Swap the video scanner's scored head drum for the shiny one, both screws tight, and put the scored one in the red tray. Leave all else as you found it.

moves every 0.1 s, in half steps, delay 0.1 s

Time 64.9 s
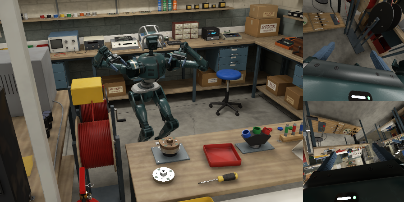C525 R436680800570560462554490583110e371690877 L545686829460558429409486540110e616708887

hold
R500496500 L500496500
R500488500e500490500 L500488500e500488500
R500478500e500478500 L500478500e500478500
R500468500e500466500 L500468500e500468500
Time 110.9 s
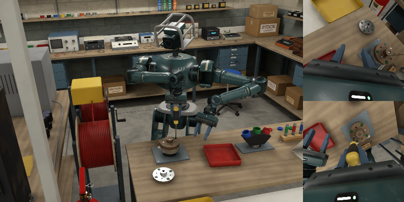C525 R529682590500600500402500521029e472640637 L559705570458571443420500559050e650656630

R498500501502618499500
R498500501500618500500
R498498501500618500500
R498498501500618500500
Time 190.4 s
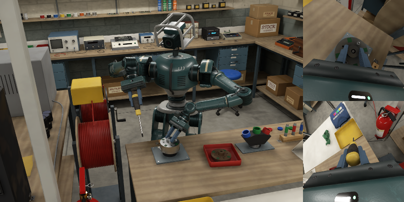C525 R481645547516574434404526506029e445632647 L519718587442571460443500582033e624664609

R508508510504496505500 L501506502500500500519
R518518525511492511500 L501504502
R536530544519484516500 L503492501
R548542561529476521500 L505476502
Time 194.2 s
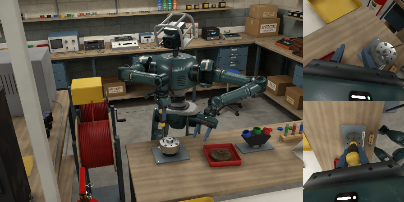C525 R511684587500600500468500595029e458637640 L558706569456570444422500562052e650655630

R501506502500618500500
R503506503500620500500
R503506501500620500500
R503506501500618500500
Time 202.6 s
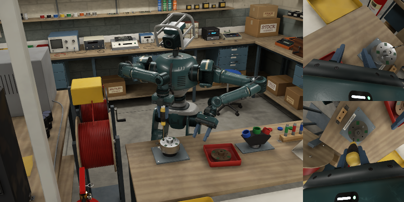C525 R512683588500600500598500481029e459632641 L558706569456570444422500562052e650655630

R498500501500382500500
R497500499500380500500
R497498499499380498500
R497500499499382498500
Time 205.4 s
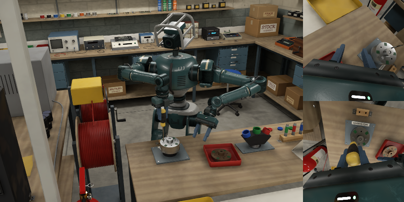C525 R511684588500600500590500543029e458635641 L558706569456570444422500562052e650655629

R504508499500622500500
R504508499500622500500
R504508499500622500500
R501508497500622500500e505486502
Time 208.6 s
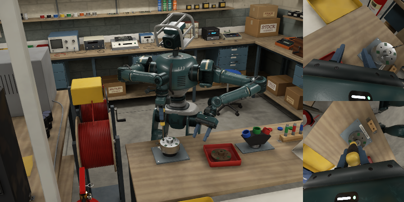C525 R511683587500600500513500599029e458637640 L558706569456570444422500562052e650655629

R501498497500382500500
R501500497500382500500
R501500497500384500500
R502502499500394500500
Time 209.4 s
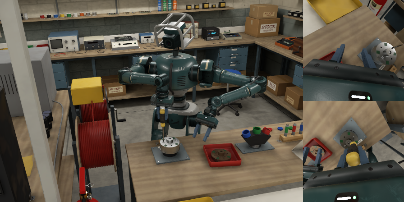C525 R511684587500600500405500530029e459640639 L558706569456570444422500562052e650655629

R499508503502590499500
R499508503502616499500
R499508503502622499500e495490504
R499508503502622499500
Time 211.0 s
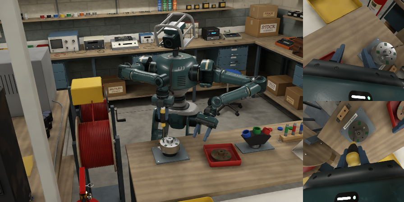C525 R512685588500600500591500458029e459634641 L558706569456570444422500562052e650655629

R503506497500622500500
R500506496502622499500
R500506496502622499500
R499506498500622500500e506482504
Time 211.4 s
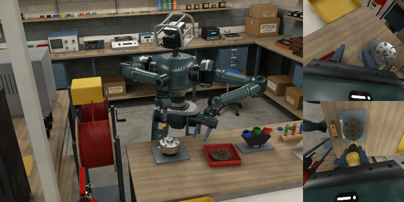C525 R512685587500600500515500401029e460631641 L558706569456570444422500562052e650655629

R499506498500616500500
R499506498500574500500
R499506498500530500500
hold
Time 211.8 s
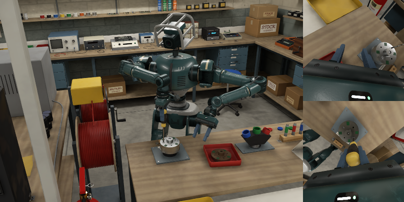C525 R512685587500600500463500407029e461629642 L558706569456570444422500562052e650655630

hold
R500496500500486500500
R500488500500464500500
R500486500500430500500
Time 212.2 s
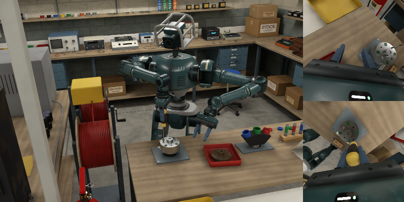C525 R512684587500600500469500405029e461629642 L558706568456570444422500562052e650655630

R501492502500400500500
R500500504500386500500
R499500503500382500500
R499500503500382500500
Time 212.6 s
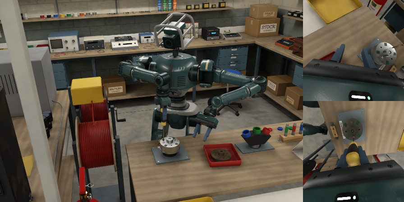C525 R512683587500600500539500408029e460630642 L558706569456570444422500562052e650655630

R499500503500382500500
R498500501500382500500
R498500501500382500500
R498500501500380500500
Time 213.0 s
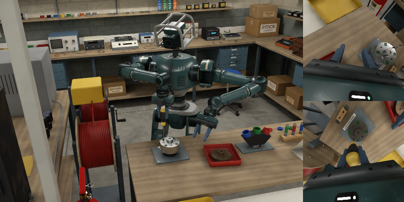C525 R512683588500600500595500470029e459633641 L558706569456570444422500562052e650655630

R498500501500380500500
R496500501500382500500
R496500500499382498500
R497500499499382498500
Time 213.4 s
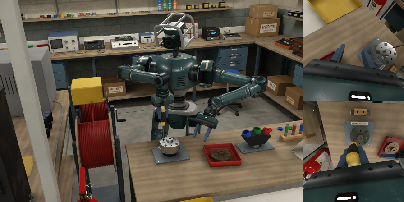C525 R511683588500600500584500554029e458636641 L558706569456570444422500562052e650655630

R499500498500380500500
R499500498500380500500
R499498498500382500500
R499498496500382500500
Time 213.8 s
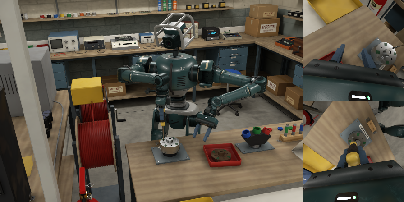C525 R511683587500600500502500600029e458638640 L558706569456570444422500562052e650655630

R500500496500382500500
R501502497500382500500
R502500499499382498500
R502500499499394498500
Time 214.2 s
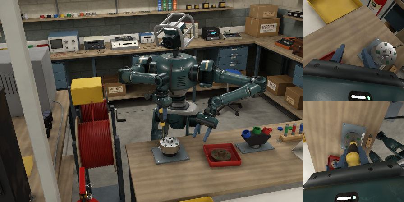C525 R511683587500600500433500574029e459639640 L558706568456570444422500562052e650655630

R502504499500412500500
R502510499500444500500
R500516500500482500500
R498512501500540500500
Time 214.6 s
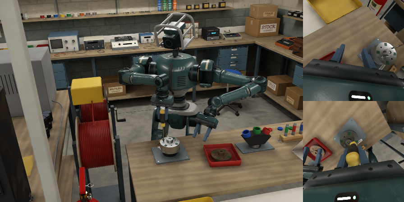C525 R511684586500600500404500530029e459641639 L558706569456570444422500562052e650655630

R499508503500590500500
R499508503503616501500
R499508503502622499500
R499508503502622499500e495490504
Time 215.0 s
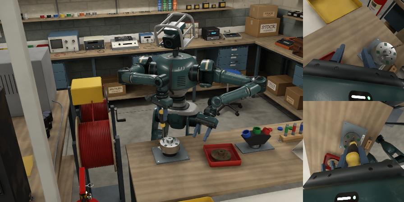C525 R511685587500600499441500581029e458641640 L558706569456570444422500562052e650655630

R499508503502622499500
R501508502502622499500
R501508504502622499500
R501508504502622499500
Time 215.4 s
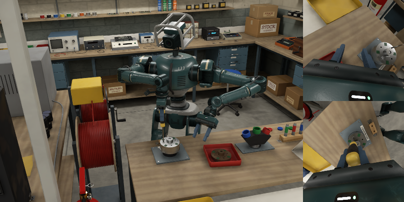C525 R511685587500600500524500597029e458638640 L558706569456570444422500562052e650655629

R503508501502622499500
R503508501502622499500
R503508501502622499500
R503508501502622499500
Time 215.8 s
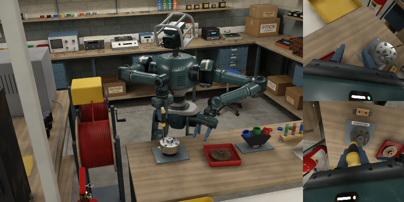C525 R511685588500600500590500543029e458637640 L558706569456570444422500562052e650655629

R504508499502622499500
R504508499500622500500
R504508499500622500500
R501506497500622500500
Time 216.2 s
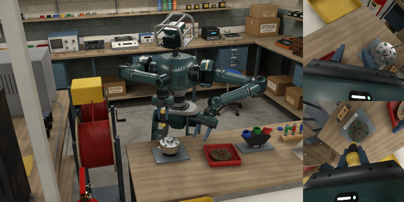C525 R512685588500600500591500458029e459635641 L558706569456570444422500562052e650655629

R501506497502624499500
R501506497502622499500
R501506497500622500500
R501506497500622500500
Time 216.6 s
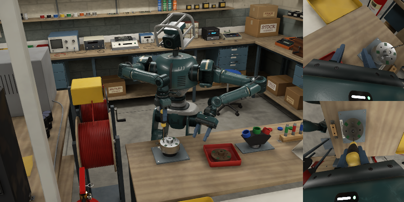C525 R512685587500600500526500403029e459633641 L558706569456570444422500562052e650655629

R499506496500614500500
R499506498502574499500
R499506498502530499500
hold
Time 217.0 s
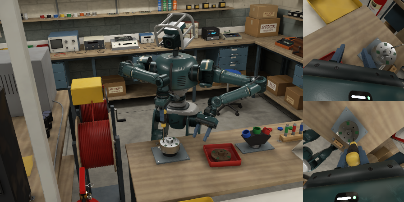C525 R512685587500600500462500407029e460631641 L558706569456570444422500562052e650655629

R500506500500502500500
hold
hold
R500496500500486500500
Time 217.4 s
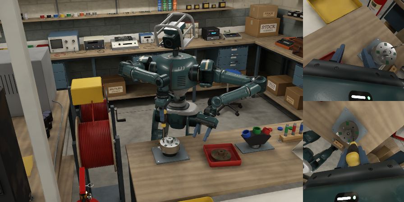C525 R512685587500600500462500408029e460631642 L558706569456570444422500562052e650655629

R500488500500464500500
R500486500500430500500
R499492503500402500500
R499500503500386500500
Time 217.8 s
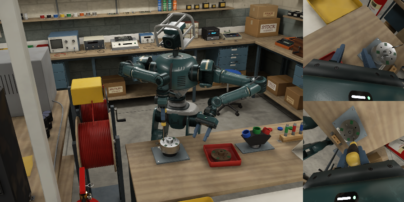C525 R512683587500600500498500400029e460631641 L558706569456570444422500562052e650655629

R499500503500382500500
R499500503500382500500
R499500503500382500500
R499500503500380500500
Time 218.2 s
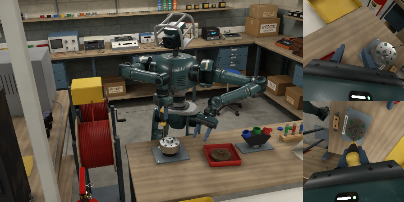C525 R512683588500600500574500433029e459633641 L558706569456570444422500562052e650655629

R498500501500380500500
R498500501500382500500
R498500501499382498500
R498500501499382498500
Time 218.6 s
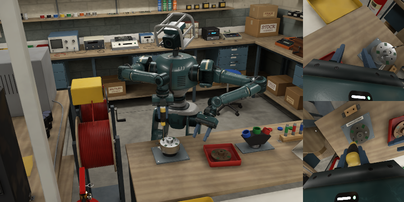C525 R511683588500600500599500513029e459636640 L558706569456570444422500562052e650655629

R497500499498382501500
R497500499498382501500
R497500499500380500500
R499498496500380500500
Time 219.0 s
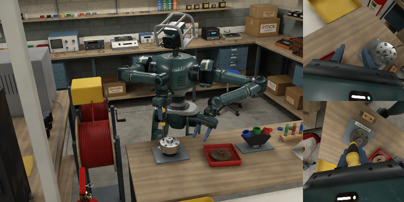C525 R511683588500600500554500584029e458638640 L558706569456570444422500562052e650655629

R499500496500380500500
R501500497500382500500
R501500497500382500500
R501500497500382500500
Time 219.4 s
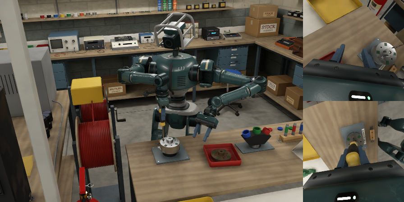C525 R511683587500600500470500595029e458639640 L558706569456570444422500562052e650655629

R502500499500384500500
R502500499500394500500
R502504499500412500500
R500510500500444500500
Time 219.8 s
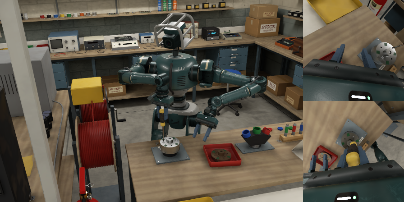C525 R511683587500600500411500545029e459641639 L558706569456570444422500562052e650655629

R500516500500480500500
R498512501500534500500
R499508503502580499500
R498508501502602499500
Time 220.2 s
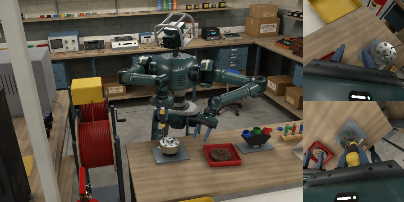C525 R511685587500600499411501546029e458642639 L558706569456570444422500562052e650655629

R499508503503606501500
R499508503502606499500
R499508503502606499500e495490504
R499508503502608499500e497488503
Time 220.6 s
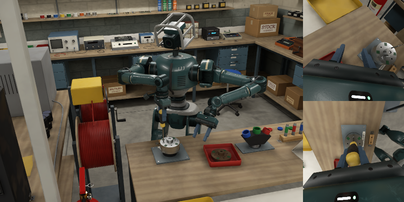C525 R511685587500600499467501594029e458641640 L558706569456570444422500562052e650655629

R501508502502602499500e500496500
R501508502502566499500
R500508500502528499500
hold
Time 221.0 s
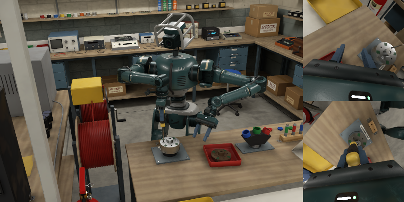C525 R511685587500600499521501598029e458639640 L558706569456570444422500562052e650655629

R500508500
R500508500502510499500
R500508500502534499500
R501506502502554499500
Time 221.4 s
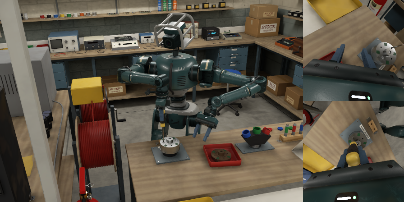C525 R511685587500600500525500597029e458639640 L558706569456570444422500562052e650655629

R501506502500542500500
R500506500502522499500
R499506498502510499500
hold
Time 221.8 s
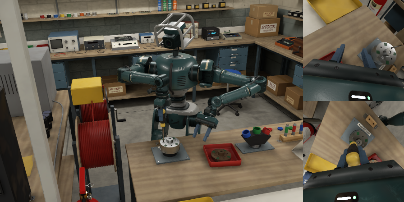C525 R511685588500600500545500589029e458639640 L558706569456570444422500562052e650655629

R500504500500504500500
R498496501500494500500
R498484501502478499500
R499468498502446499500
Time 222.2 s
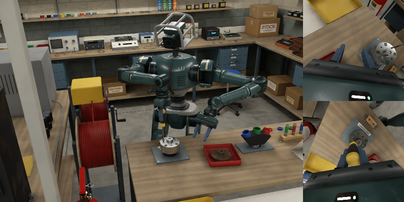C525 R511684588500600500541500591029e458638640 L558706568456570444422500562052e650655629

R501462497500418500500
R506470500498404501500
R513482501498400501500
R529492502500400500500
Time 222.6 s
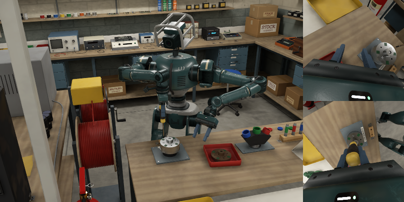C525 R512678587500600500483500599029e459636640 L558706569456570444422500562052e650655629

R541498506500400500500
R553500510500400500500
R555500509500400500500
R550500509500400500500
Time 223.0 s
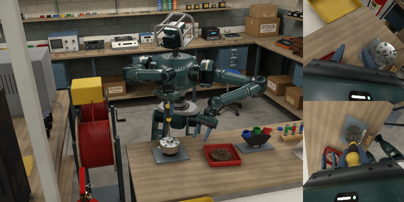C525 R521677589500600500421500562029e465637639 L558706569456570444422500562052e650655629

R543502507500400500500
R530504506500400500500
R518510504500400500500
R507518502499400498500
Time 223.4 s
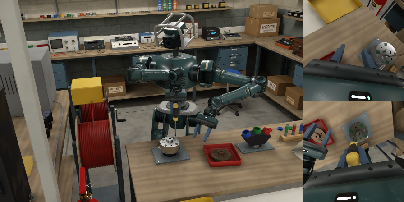C525 R529678590500600500400500493029e472638637 L558706569456570444422500562052e650655629

R503524501499406498500
R500520500500440500500
R500512500
R500514500
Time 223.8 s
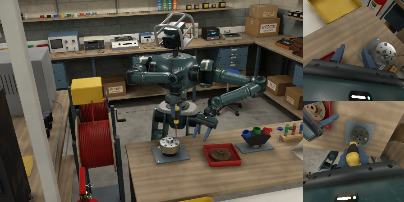C525 R529682590500600500418500443029e472640637 L558706569456570444422500562052e650655629

R500518500500508500500
R498512501500548500500
R498510501502592499500
R497510499502614499500
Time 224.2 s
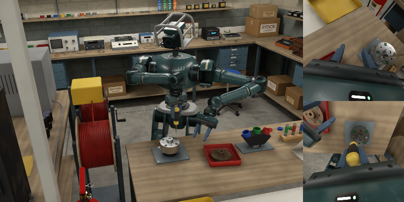C525 R529684590500600499404500472029e471641637 L558706569456570444422500562052e650655629

R497508499502618499500
R498508501502618499500
R498506501502618499500
R498506501502618499500
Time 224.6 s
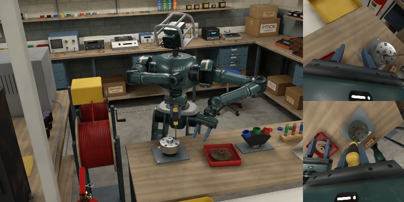C525 R529684590500600499416501554029e471640637 L558706569456570444422500562052e650655629

R499506503502620499500
R499506503502620499500
R499506503503618501500
R500506504503618501500
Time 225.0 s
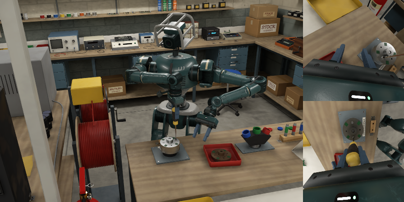C525 R528684591500600500486500599029e470639637 L558706569456570444422500562052e650655629

R500506504501618502500
R501506504502618499500
R501506504502620499500
R501506504502620499500
